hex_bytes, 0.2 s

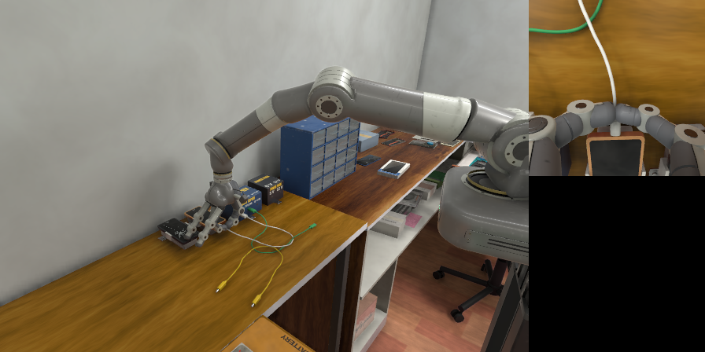R -136 625 958, -1 100 -5, -70 -4 -71, 0, tips 0 -13 159, 30 126 155, 0 6 161, -30 126 155. Base. Camera 661, 0 41 91, 100 1 0

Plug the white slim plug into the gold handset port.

8117FD7FA800800800FFF8008008008008008008008008008008008008048007FE
